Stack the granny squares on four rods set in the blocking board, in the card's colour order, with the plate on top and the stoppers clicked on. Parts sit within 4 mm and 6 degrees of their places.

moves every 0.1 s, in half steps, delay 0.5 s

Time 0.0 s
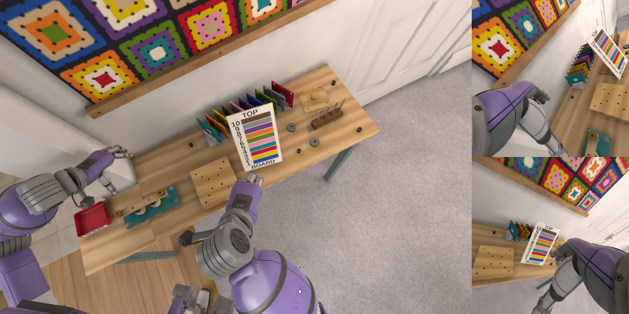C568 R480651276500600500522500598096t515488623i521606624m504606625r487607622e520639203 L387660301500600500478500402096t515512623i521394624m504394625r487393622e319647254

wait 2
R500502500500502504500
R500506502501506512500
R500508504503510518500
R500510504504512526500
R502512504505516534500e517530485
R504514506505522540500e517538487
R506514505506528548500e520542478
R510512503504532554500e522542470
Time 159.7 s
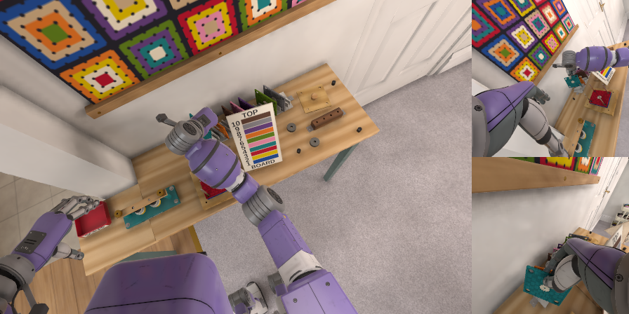C568 R438683348456587523568515572002t515537624i523554625m506555625r490542556e493676276 L393629260493598516483514403096t515512623i521394624m504394625r487393622e356635186

R523496467481502534500e559520498
R524498469481502534500e553520493
R524500471479500534500e537526483
R522504473477502533500e522530475
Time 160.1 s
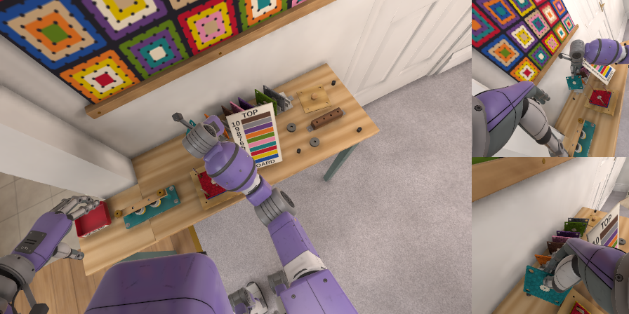C568 R441680339432572514559542568002t515537624i523554625m506555625r490542556e503682276 L393629260493598516483514403096t515512623i521394624m504394625r487393622e356635186

R518508474476502531500e510530471
R516510474476502529500
R514514474474504527500e516526472
R514516474470504526500e525520477
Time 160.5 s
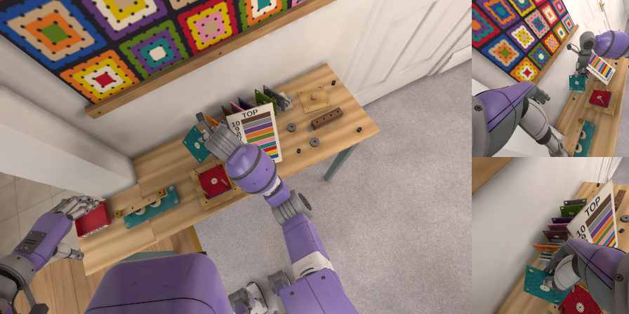C568 R444679332418557507549562562002t515537624i523554625m506555625r490542556e513687274 L393629260493598516483514403096t515512623i521394624m504394625r487393622e356635186

R512516473468504524500e531516482
R512516471469502520500e538512487
R512516467467502518500e544508490
R514516470466502516500e530510486
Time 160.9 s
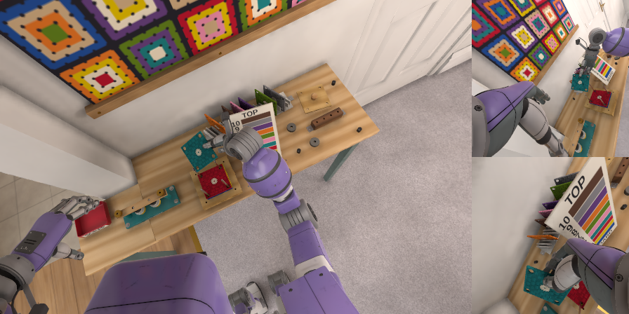C568 R448680326408538500533581548002t515537624i523554625m506555625r490542556e516693268 L393629260493598516483514403096t515512623i521394624m504394625r487393622e356634186

R514518470466502516500e524512483
R510522473472502512500e526510483
R507524481479502507500e521510483
R506530489487500504500
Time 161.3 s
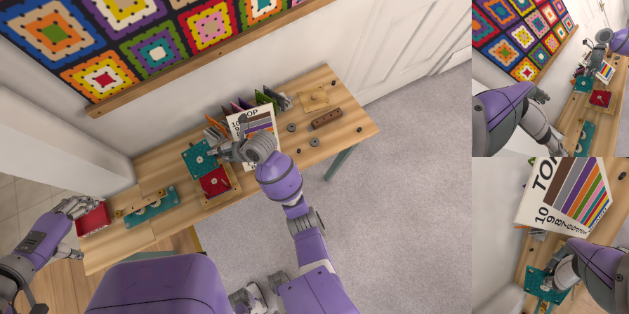C568 R450683319402520496518595524002t515537624i523554625m506555625r490542556e524696264 L393629260493598516483514403096t515512623i521394624m504394625r487393622e356634186

R503534494494500503500
R500522498
hold
R500500500
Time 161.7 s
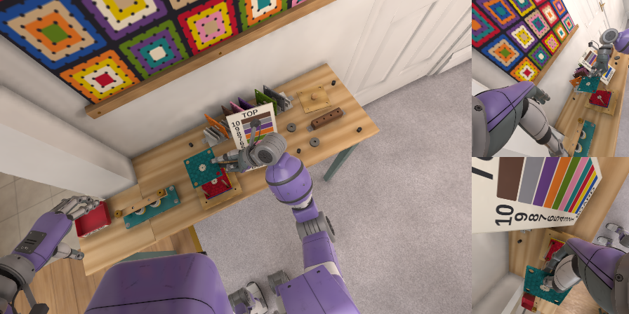C568 R452686314401511495511599505002t515537624i523554625m506555625r490542556e529698261 L393629260493598516483514403096t515512623i521394624m504394625r487393622e356634186

hold
hold
R500516500
R500532500500498500500
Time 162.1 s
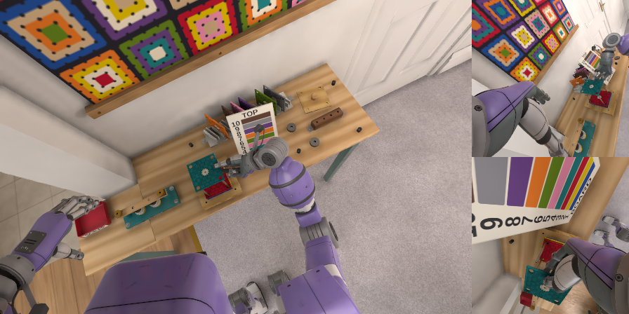C568 R453692313401509494509600500002t515537624i523554625m506555625r490542556e529700258 L393629260493598516483514403096t515512623i521394624m504394625r487393622e356634186

R500534500
R500528500502500498500
R500532500505500493500
R500538500506500485500
R500546500509500477500
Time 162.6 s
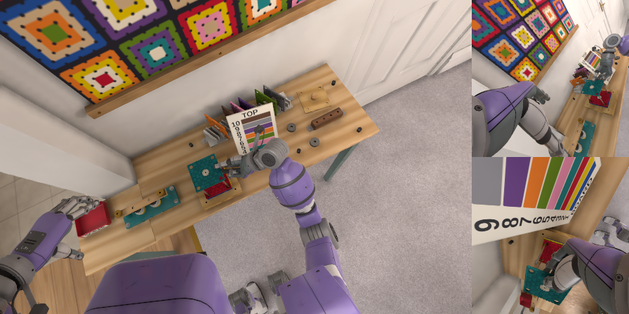C568 R453695313401509494509600501002t515537624i523554625m506555625r490542556e530700257 L393629260493598516483514403096t515512623i521394624m504394625r487393622e356634186

R498548500512500473500
R498540498509500477500
R498526500506502483500
R498512500
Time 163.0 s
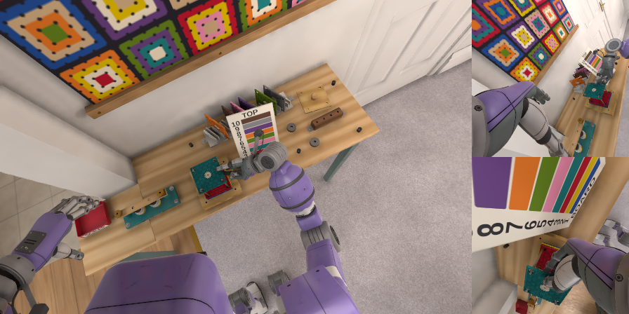C568 R453702313401514494514599503002t515537624i523554625m506555625r490542556e531701255 L393629260492598516483514403096t515512623i521394624m504394625r487393622e356634186

hold
hold
hold
hold
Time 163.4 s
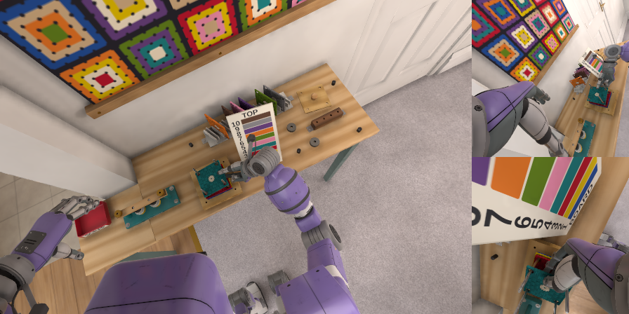C568 R453711313405530495529595510002t515537624i523554625m506555625r490542556e531701255 L393629260492598516483514403096t515512623i521394624m504394625r487393622e356634186

Rt501507498i499497499m500497499
Rt499500500i500499500m500499500
Rt500499500i500501500m500501500
Rt500499500i500502500m500502500
Rt500498500i500503500m500503500
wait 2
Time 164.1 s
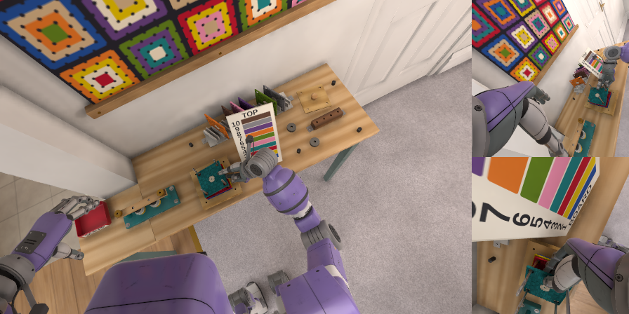C568 R453711313405531496531595510004t515536624i523555626m506555625r490542556e531701255 L393629260493598516483514403096t515512623i521394624m504394625r487393622e356634186

hold
Rm500502500
hold
hold
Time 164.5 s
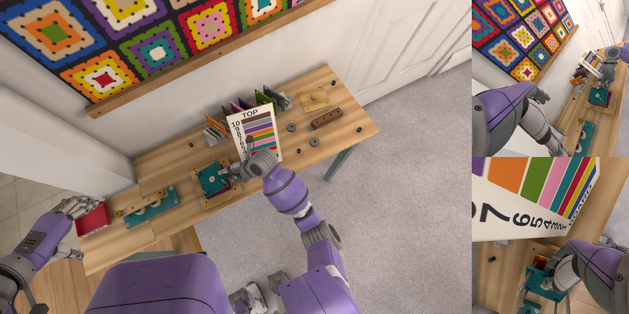C568 R453711313405531496531595510008t515535624i523557626m506557625r490542556e531701255 L393629260493598516483514403096t515512623i521394624m504394625r487393622e356634186

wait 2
R513500506m500502500
R523500509
R523500509
R517500508
R515498508m500499500
R517492506502498500500
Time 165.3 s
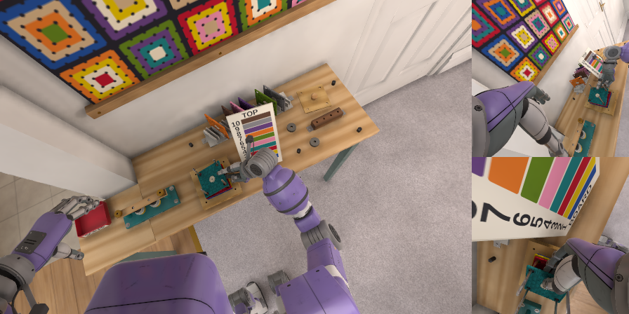C568 R454711314405531496531595510010t515534624i524558626m506559625r490542556e531701256 L393629260493598516483514403096t515512623i521394624m504394625r487393622e356634186

R529476506506492497500i500501499r500500501
R538460503513486494500i500502500m500501501r500499504
R538452505519478493500r500499505
R533450509521472493500m500501500r500499505
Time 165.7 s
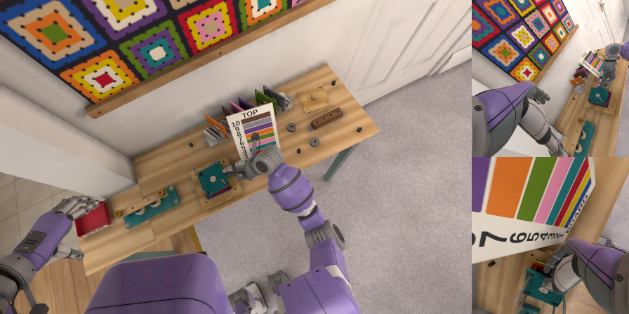C568 R458711315405531496531595510010t515534624i524558626m506560625r490542556e534700256 L393629260493598516483514403096t515512623i521394624m504394625r487393622e356634186

R529452512523470491500r500499506
R526458514523472491500
R526458516523472491500
R526458518523470491500r500500501
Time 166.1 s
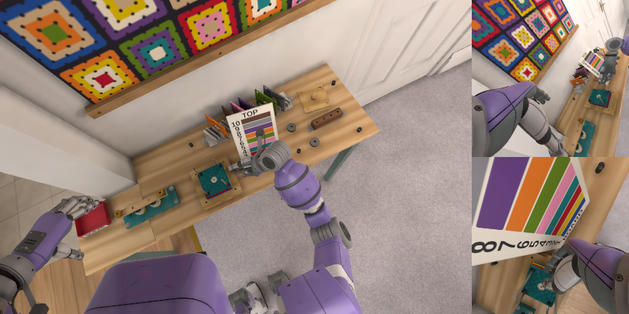C568 R465704316407535490532592521011t515534624i524560625m506560625r490541559e539697259 L393629260493598516483514403096t515512623i521394624m504394625r487393622e356634186

R524460519523470493500r500500501e534456529
R524462519523472493500e539452527
R524464517523474493500e529460522
R522466515521476493500
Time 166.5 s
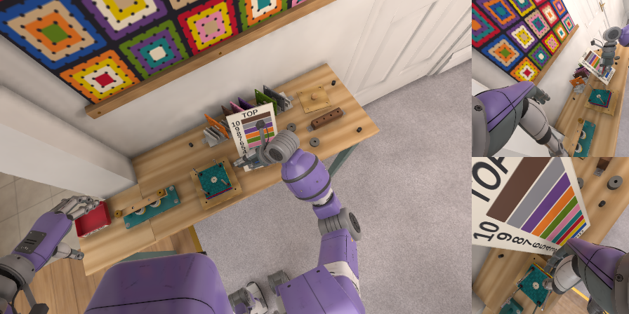C568 R471695318413544477531584544012t515534624i524560626m506560625r490540565e544690266 L393629260493598516483514403096t515512623i521394624m504394625r487393622e356634186

R520468515519476493500
R520470515519478494500
R520470515519478494500
R518470513517478494500
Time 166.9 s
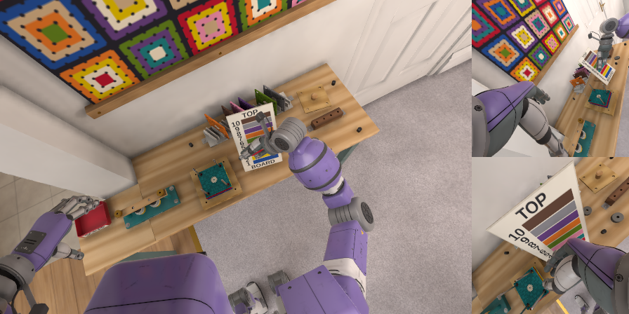C568 R477686322423555467524572565012t515534624i524560626m506560625r490540566e550681271 L393629260492598516483514403096t515512623i521394624m504394625r487393622e356634186

R520468515519476493500
R522466515521474493500
R522464515521474493500
R520466513521476493500
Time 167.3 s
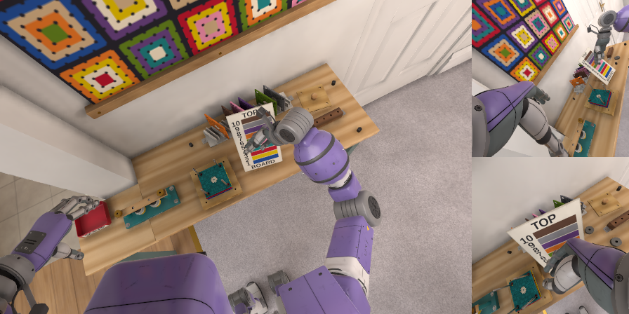C568 R481681325430562464516562576012t515534624i524560626m506560625r490540566e553676274 L393629260493598516483514403096t515512623i521394624m504394625r487393622e356634186

R520466513521476493500
R522466513521476493500
R524464515521474493500
R524462515523472493500
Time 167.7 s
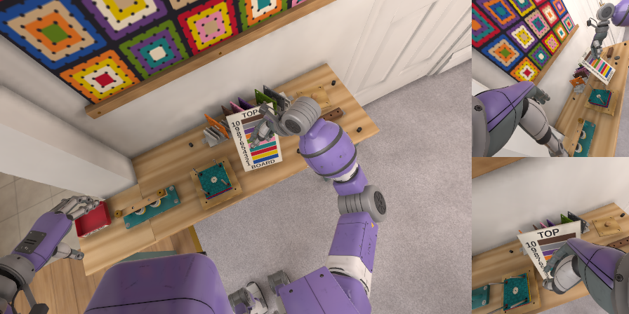C568 R487673328442572462502548588012t515534624i524560626m506560625r490540566e554670277 L393629260493598516483514403096t515512623i521394624m504394625r487393622e356634186

R524462513523472491500
R524460513525470491500
R524462513523470491500
R526460516523470491500
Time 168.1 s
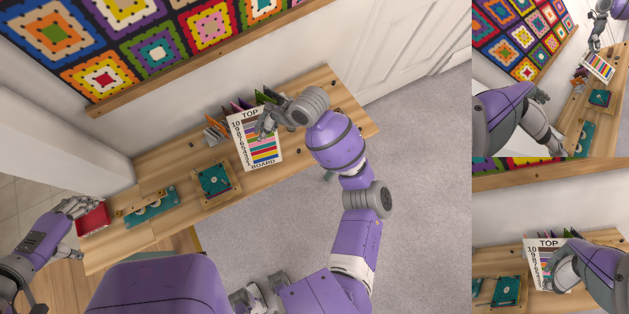C568 R491667331452580464489536593012t515534624i524560626m506560625r490540566e556665279 L393629260493598516483514403096t515512623i521394624m504394625r487393622e356634186

R524462513523472493500
R526462514525472493500
R526462514525472491500
R524462513523472491500
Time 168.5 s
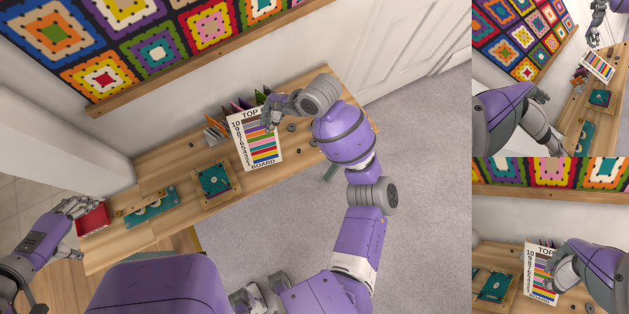C568 R497659334465589470471520593012t515534624i524560626m506560625r490540566e558659281 L393629260493598516483514403096t515512623i521394624m504394625r487393622e356634186

R522462513523472493500
R523466511521474493500
R525466511521474493500
R523468511521476493500
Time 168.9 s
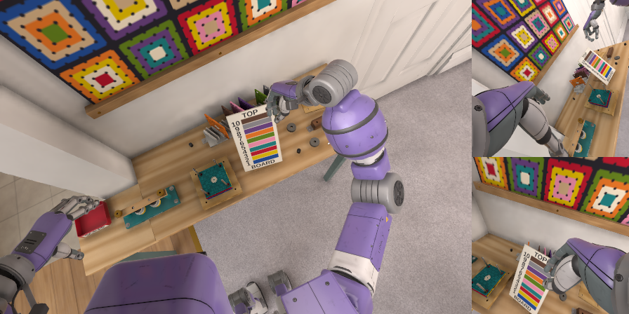C568 R504650338477596481450505587012t515534624i524560626m506560625r490540566e559655282 L393629260492598516483514403096t515512623i521394624m504394625r487393622e356634186

R521470511519476493500
R519472511517478492500
R519472509517478494500
R521472509519480494500
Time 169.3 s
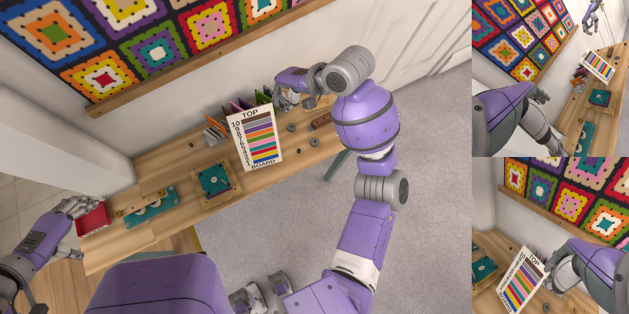C568 R508644340484598491436496577012t515534624i524560626m506560625r490540566e559650283 L393629260493598516483514403096t515512623i521394624m504394625r487393622e356634186

R521472509519480494500
R519474509517478494500
R515480508513482494500
R509486505509490495500
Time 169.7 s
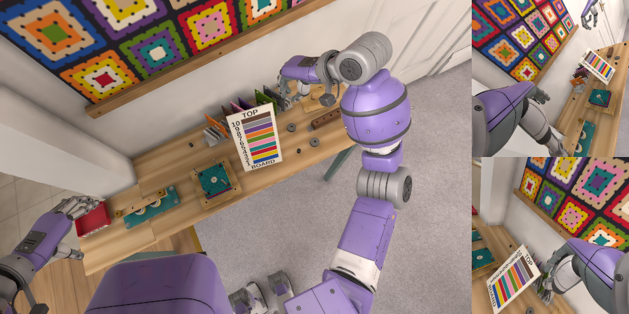C568 R513637343490599504422489562012t515534624i524560626m506560625r490540566e559646284 L393629260493598516483514403096t515512623i521394624m504394625r487393622e356634186

R506492503506496499500
R502498500
R500500500500500500500
hold
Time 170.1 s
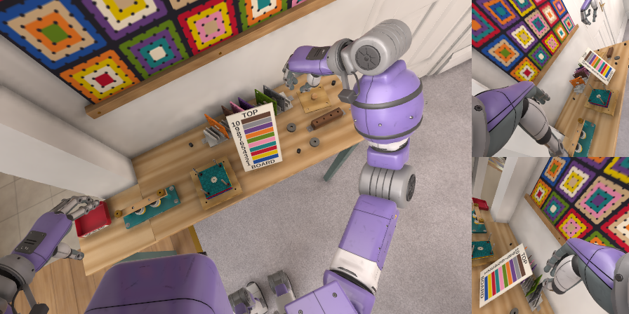C568 R517632345492599514415486550012t515534624i524560626m506560625r490540566e559643284 L393629260493598516483514403096t515512623i521394624m504394625r487393622e356634186

hold
hold
B500499501
B499496502
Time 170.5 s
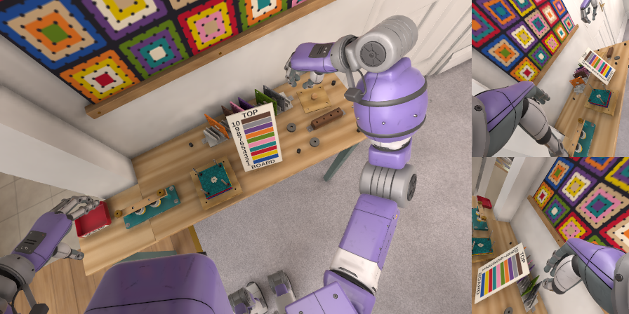C568 R518631345492598516414486548012t515534624i524560626m506560625r490540566e560642284 L393629260492598516483514403096t515512623i521394624m504394625r487393622e356634186

B498493504
B496491506
B495489509
B495487510
B494484512
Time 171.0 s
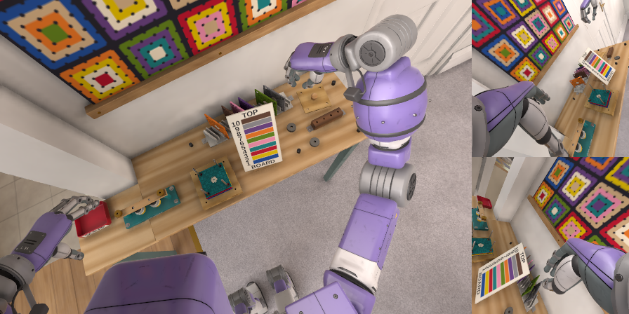C568 R517631346493598516414486548012t515534624i524560626m506560625r490540566e560642285 L393629259493598516483514403096t515512623i521394624m504394625r487393622e357634185

B493481513
B492479515
B491477517
B490475519
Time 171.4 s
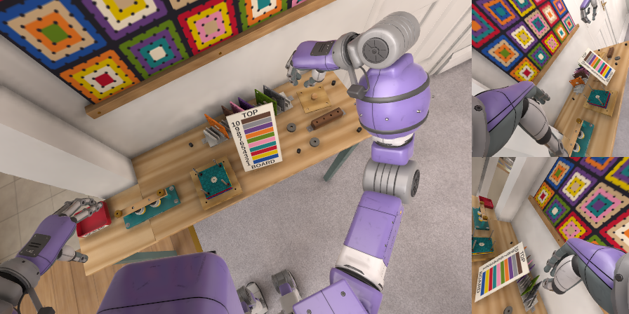C568 R519631347492598516412486546012t515534624i524560626m506560625r490540566e562642287 L396629257492598516485514402096t515512623i521394624m504394625r487393622e362634183

B490473520
B489471521
B489469522
B488468523
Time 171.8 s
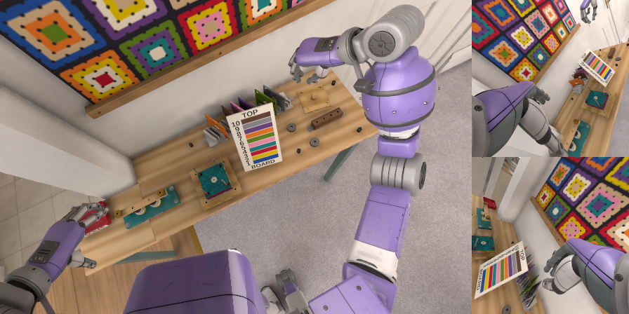C568 R521631349492598515411486542012t515534624i524560626m506560625r490540566e567642291 L402629254492598515489514402096t515512623i521394624m504394625r487393622e371634178

B487465525
B487464526
B487463527
B486462527
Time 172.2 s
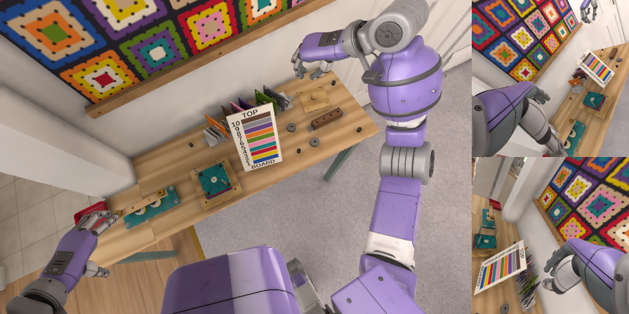C568 R523631352491598515408486537012t515534624i524560626m506560625r490540566e573642297 L411629251491598515495514401096t515512623i521394624m504394625r487393622e384634172

B485461528
B485459529
B485459530
B485458530
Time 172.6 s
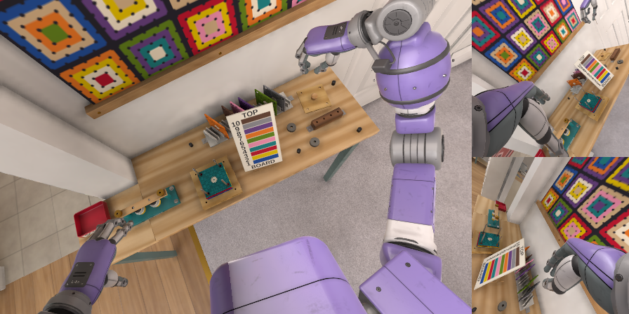C568 R526631356490598514406486530012t515534624i524560626m506560625r490540566e580642305 L422629246489598514503514401096t515512623i521394624m504394625r487393622e401634167

B485459530
B485458530
B485458530
B485458530
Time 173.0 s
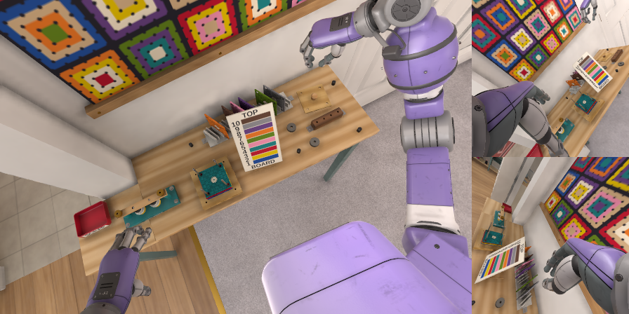C568 R529631361488598513403486521012t515534624i524560626m506560625r490540566e587642315 L434629243488598513512514402096t515512623i521394624m504394625r487393622e421634161

B485459530
B485460529
B485460529
B486462528
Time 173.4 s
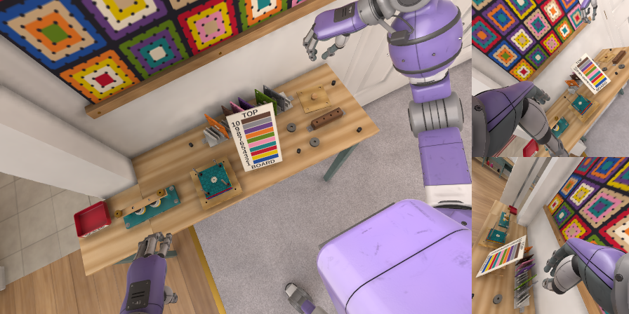C568 R532631366487598512402486513012t515534624i524560626m506560625r490540566e593642326 L448629240487598512520514403096t515512623i521394624m504394625r487393622e442634158

B486462528
B487463527
B487464526
B487465525
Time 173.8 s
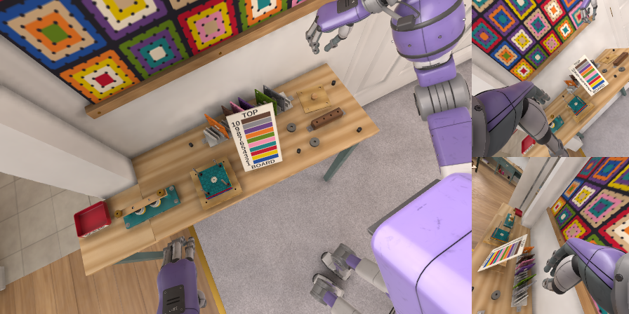C568 R534631372486598511401486504012t515534624i524560626m506560625r490540566e599642337 L461629239486598511529514405096t515512623i521394624m504394625r487393622e462634156

B487467524
B488468523
B489471521
B490472520
